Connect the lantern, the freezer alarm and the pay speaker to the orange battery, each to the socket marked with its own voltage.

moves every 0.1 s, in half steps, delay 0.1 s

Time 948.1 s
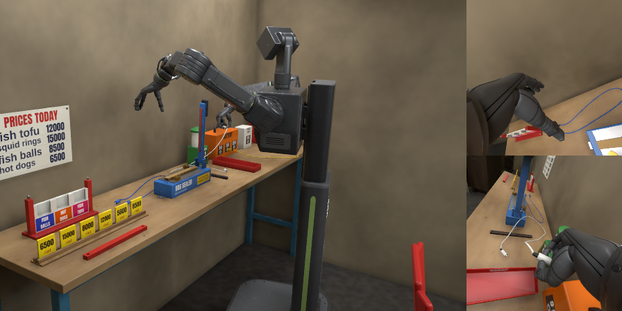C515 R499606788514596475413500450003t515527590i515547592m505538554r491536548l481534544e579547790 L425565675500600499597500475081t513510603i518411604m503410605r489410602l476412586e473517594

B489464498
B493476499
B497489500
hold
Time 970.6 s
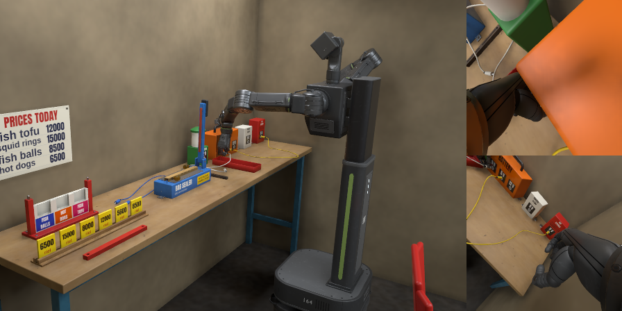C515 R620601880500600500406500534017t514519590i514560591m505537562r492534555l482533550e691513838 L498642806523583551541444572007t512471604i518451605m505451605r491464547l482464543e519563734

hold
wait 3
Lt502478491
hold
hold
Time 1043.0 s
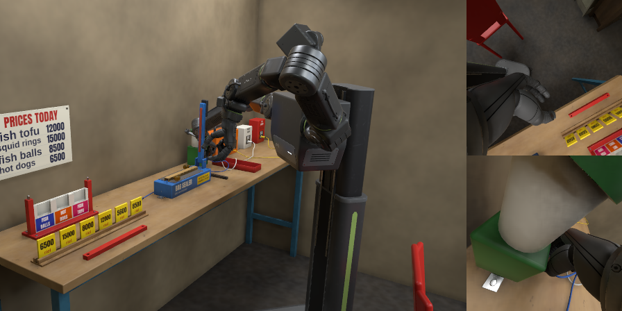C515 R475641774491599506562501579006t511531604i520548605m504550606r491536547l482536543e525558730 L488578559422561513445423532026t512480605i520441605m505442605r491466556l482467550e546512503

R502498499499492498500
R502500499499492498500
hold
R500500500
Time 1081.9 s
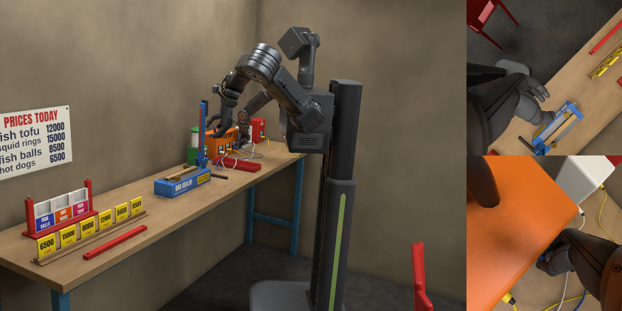C515 R516642839473590465529542586004t512531604i520551606m506545605r491535547l482535543e568548794 L485578639428561533455423545026t512480605i520441605m505442605r491466556l482467550e526512570

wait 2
R501494499t503519492i498487496r500501500
Rt502514495i498491497m499495496r500500501l500500501
Rt501502499i499498499m499504499r500499505l500499502
R500494500t501493501i499504500m500510500r500499507l501498506
Rt501491500i500504499m500511500r500499504l500499504
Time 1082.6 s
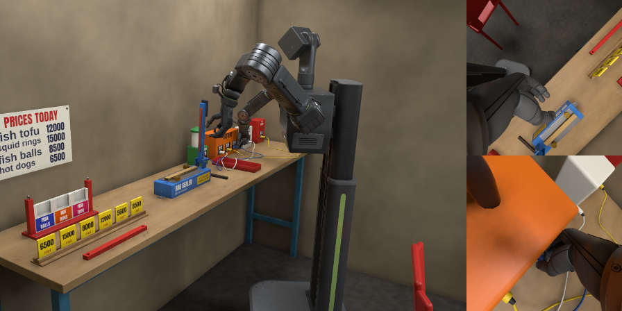C515 R516642840473590465529542586009t512529604i520553606m506549605r492534551l482534545e568548794 L485578639428561533455423545026t512480605i520441605m505442605r491466556l482467550e526512570

Rt501491500i500504499m499509500
Rt500495500m499504500r500500502l500500501
Rt500499500i500501500m500501500l500500501
R513492496t500495500i500505500m500505500l500500501
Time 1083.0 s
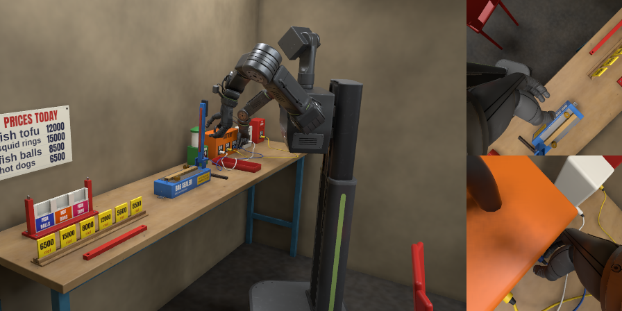C515 R516642840473590465529542586023t513521604i520557605m505557605r492534554l482533548e568548794 L485578639428561533455423545026t512480605i520441605m505442605r491466556l482467550e526512570

R530478495t500492500i500508500m500508500r500500501l500500501
R555462496
R581450500l501500501
R604450511
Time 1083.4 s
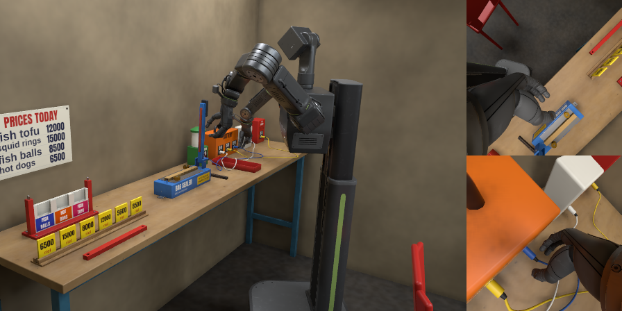C515 R523637839473590466529542586038t513514604i520565605m505565605r492534555l482533549e571540793 L485578639428561533455423545026t512480605i520441605m505442605r491466556l482467550e526512570

R621456523
R626464529
R620466529
R605468524
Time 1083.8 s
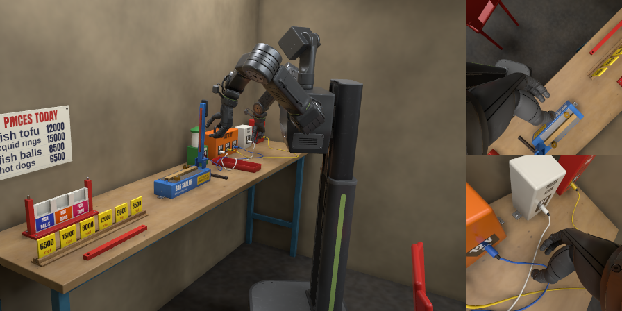C515 R543631844473590466529542586039t513514604i520565605m505565605r492534555l482533550e580533790 L485578639428561533455423545026t512480605i520441605m505442605r491466556l482467550e526512570

R584470516
R559478509
R534486502
hold
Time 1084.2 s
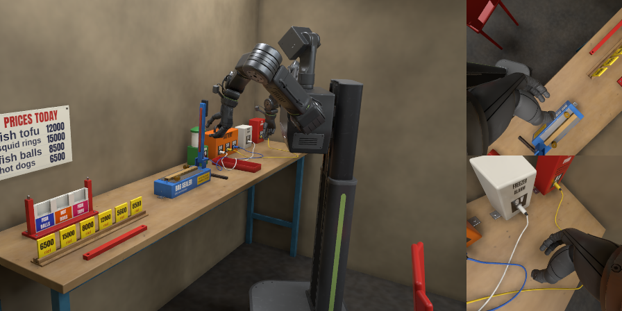C515 R554627846473590466529542586039t513514604i520565605m505565605r492534555l482533550e586531788 L485578639428561533455423545026t512480605i520441605m505442605r491466556l482467550e526512570

hold
R501498499
hold
hold
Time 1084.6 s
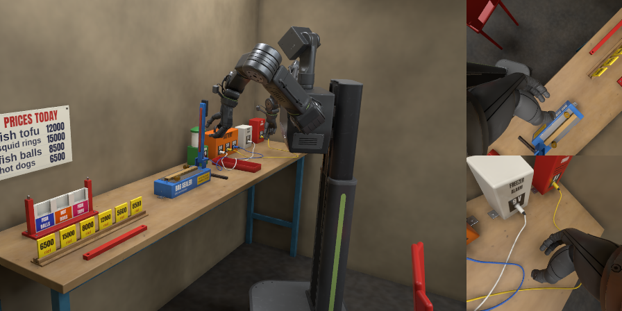C515 R555627846473590465529542586039t513514604i520565605m505565605r492534555l482533550e586530788 L485578639428561533455423545026t512480605i520441605m505442605r491466556l482467550e526512570

hold
hold
hold
hold
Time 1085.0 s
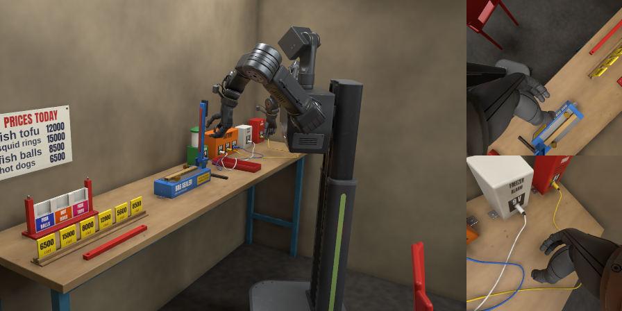C515 R555627846473590465529542586039t513514604i520565605m505565605r492534555l482533550e586530788 L485578639428561533455423545026t512480605i520441605m505442605r491466556l482467550e526512570

done
